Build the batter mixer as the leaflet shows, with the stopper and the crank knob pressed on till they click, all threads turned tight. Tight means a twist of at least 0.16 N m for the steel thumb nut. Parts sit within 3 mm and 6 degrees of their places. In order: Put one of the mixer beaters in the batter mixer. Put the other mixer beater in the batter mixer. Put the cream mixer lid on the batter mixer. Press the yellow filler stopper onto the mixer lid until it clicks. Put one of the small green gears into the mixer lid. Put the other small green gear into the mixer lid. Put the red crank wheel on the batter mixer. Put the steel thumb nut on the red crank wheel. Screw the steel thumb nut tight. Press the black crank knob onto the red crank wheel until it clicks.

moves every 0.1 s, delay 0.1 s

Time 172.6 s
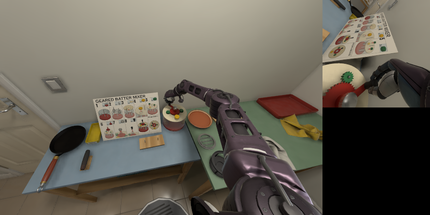C545 R513631393505597522406497535015t511522605i521548605m506550605r491536547l482535543e554571317 E479544

Rt500498500i500502500m500502500
Rt500496499i500504499m500504499
R499500499t501492499i500514499m500511499r500500501l500500501
Rt501492499i500514499m500510500r500499504l500499504
Rt502497500i499509500r500499503
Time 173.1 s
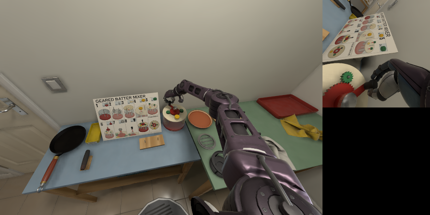C545 R513631393505597522406497535031t511515604i521557605m506558605r491536548l482535543e554571317 E479544

Rt501502500r500499505
Rr500499504l501498503
Rt500503500r500499504l501499503
Rr500500502
hold
